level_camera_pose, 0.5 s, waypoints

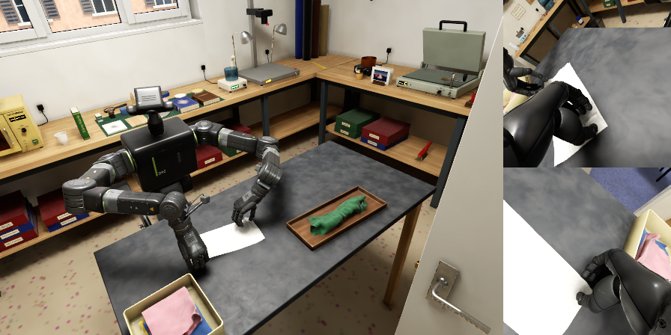R -240 792 696, -13 94 31, 56 33 -76, 29, tips 15 25 124, 21 69 125, 4 69 125, -13 69 121, -28 70 109. L -87 805 878, -1 100 -2, 96 2 27, 26, tips 15 -26 124, 21 -68 125, 4 -67 125, -13 -67 121, -28 -69 109. Base. Camera 823, -4 54 84, 100 8 0
R440698424487594531556533424029t500500500i500500500m500500500r500500500l500500500 L478701470499600498596502527026t500500500i500500500m500500500r500500500l500500500 B500500500

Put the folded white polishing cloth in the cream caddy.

R442682422499599517579511440028 L475683469496600499574504567026i500501500r500499500l501499500
